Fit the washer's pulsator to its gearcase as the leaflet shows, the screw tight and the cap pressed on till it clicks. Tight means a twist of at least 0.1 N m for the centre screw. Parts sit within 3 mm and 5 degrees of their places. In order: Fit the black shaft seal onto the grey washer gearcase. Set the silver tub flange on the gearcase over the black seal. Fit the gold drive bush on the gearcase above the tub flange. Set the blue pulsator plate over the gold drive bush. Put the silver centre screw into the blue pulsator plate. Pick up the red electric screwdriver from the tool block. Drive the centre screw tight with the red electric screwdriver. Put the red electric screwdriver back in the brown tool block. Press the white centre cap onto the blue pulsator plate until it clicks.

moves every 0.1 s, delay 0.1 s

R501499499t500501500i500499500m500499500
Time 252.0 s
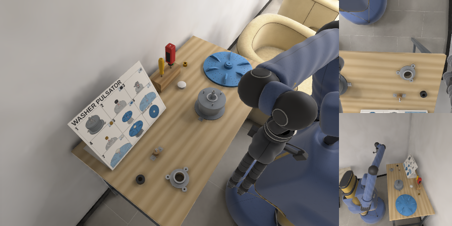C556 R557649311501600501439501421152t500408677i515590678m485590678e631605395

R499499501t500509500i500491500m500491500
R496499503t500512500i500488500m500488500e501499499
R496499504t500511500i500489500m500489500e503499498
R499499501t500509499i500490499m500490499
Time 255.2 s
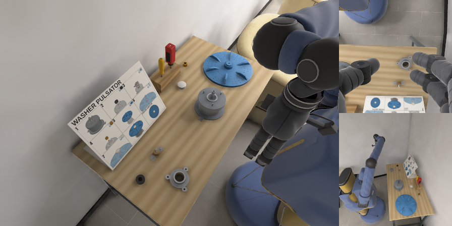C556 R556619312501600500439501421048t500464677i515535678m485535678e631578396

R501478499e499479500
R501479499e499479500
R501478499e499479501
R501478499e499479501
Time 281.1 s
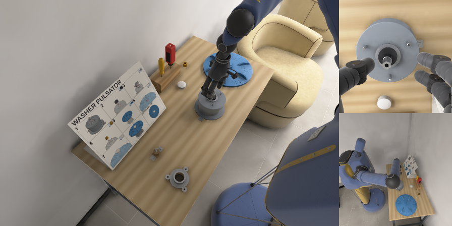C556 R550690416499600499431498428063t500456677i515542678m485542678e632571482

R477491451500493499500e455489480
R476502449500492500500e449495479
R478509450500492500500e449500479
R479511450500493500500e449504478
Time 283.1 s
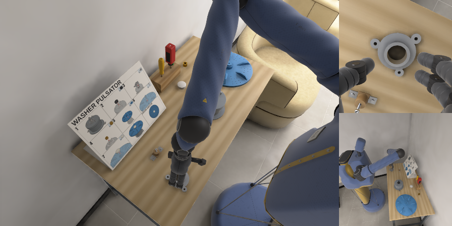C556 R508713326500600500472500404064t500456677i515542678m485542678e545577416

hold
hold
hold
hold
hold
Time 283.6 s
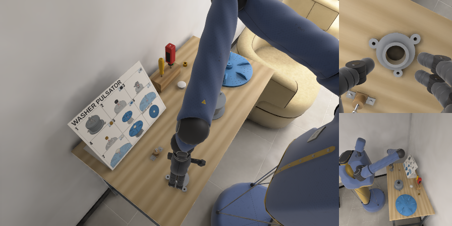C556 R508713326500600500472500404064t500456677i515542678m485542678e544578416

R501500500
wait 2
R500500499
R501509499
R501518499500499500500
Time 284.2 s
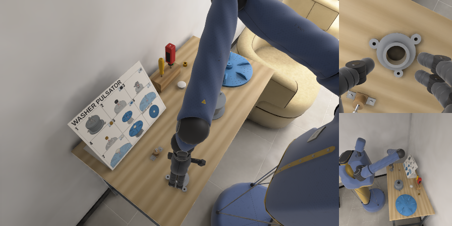C556 R508713326500600500472500404064t500456677i515542678m485542678e544578416

R501522499
R501520499
R501517499
R501512499e497507499
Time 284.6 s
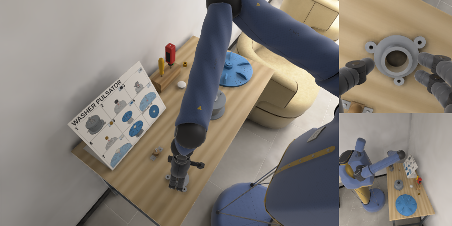C556 R508722326500600500473500404064t500456677i515542678m485542678e541584416

R501506499500499501500
R501502499
hold
hold
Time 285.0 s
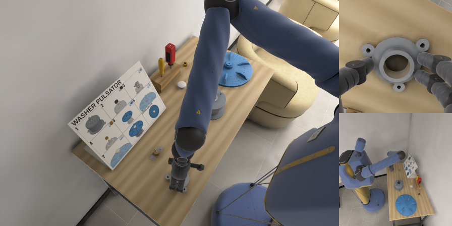C556 R508726326500600500474500403064t500456677i515542678m485542678e540586415

Rt500505500i500496500m500496500
Ri500495500m500495500
Rt500505500m500495500
Rt500505500i500495500m500495500
Rt500506500i500495500m500495500
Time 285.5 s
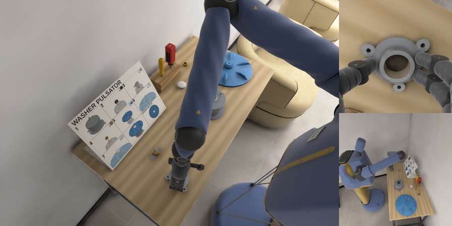C556 R508726326500600500474500403056t500460677i515539678m485539678e540586415

Rt500506500i500495500m500495500
Rt500506500i500495500m500495500
Rt500501500i500495500m500501500
Rt500505498i500497499m500497499
Rt500509497i500494498m500493498
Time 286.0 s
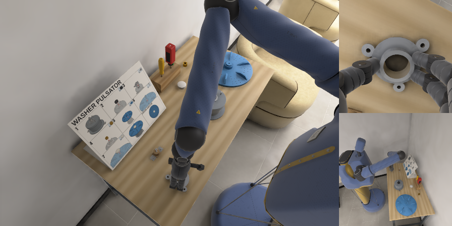C556 R508726326500600500474500403046t500465677i515534678m485535678e540586415

R501497500t500513496i500492498m500489498
R503487505500501500500m500490498
R506477512500502500500t500512497i500491498
R512471524500504500500
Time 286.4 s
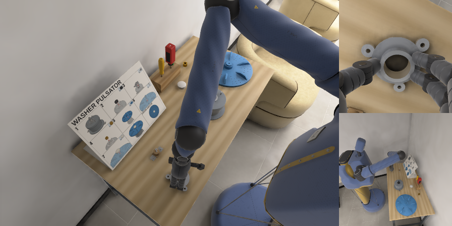C556 R509724327500600500473500404044t500467676i515533678m485534678e542585417

R517471533500506500500e528479533
R520473540500506500500
R520475542501506499500
R520477544501507499500e537485539
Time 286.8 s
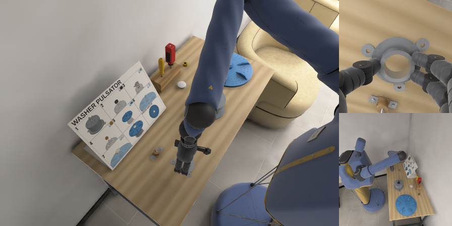C556 R515712340499600500466499406044t500467676i515533678m485534678e553576430

R520478543500507499500e540485538
R521478543500507499500e542486538
R521478544501507500500e544487536
R521478544501507500500e546489534
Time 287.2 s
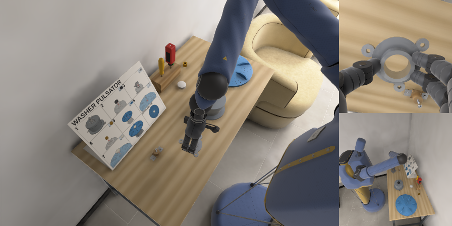C556 R524703359499600499457499410044t500467676i515533678m485534678e570570446

R521478544501507499500e547490532
R521478544501507499500e549490530
R520478543500507499500e550491528
R520478543500507499500e552493527
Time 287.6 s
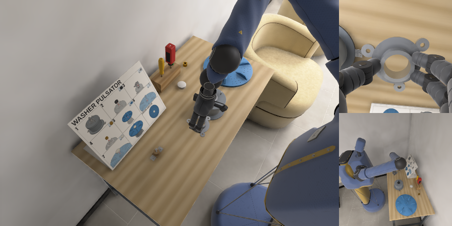C556 R533694379499600500448499415044t500467676i515533678m485534678e591565460

R520478543501507499500e552494524
R521479544501506499500e553496522
R521480543501506500500e553498520
R522484545501507500500e552502520
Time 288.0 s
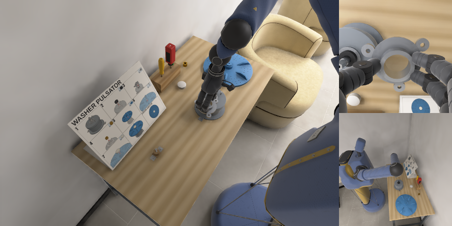C556 R542685398499600500440499420044t500467676i515533678m485534678e614562471

R521490545501507499500e549506519
R518504539501506499500e537513517
R515517531501505499500e525518515
R509525518501503499500e509519512
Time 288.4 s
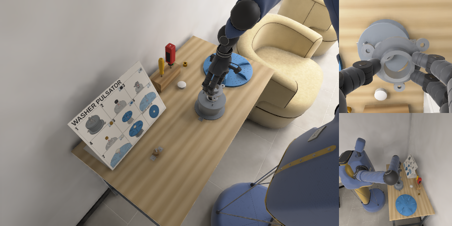C556 R551682417499600499432499426044t500467676i515533678m485534678e634564479

R503527506e497518509
R500524500e493515506
R500517498e495511504
R501508498
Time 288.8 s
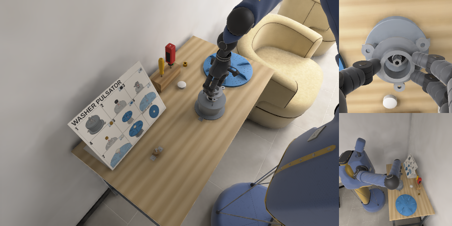C556 R553694422500600500430500428044t500467676i515533678m485534678e635571482

hold
R500499499
hold
hold
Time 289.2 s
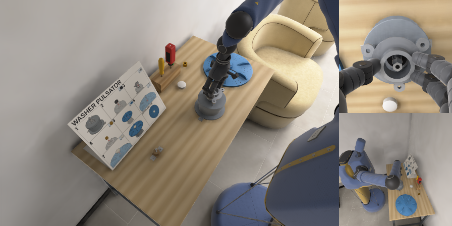C556 R553696422500600500430500428044t500467676i515533678m485534678e634572483

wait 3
R500498498
hold
R500498498
hold
hold
R500499499500501501500
R500501499500501502500
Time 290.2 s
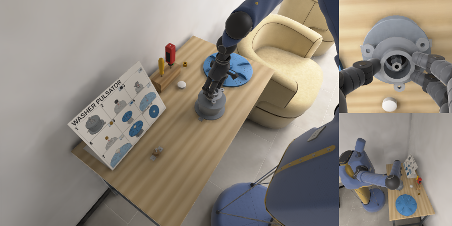C556 R553696422500600500430500428044t500467676i515533678m485534678e634572483

R501502499499501502500
R501502499
R500502499
R500502498
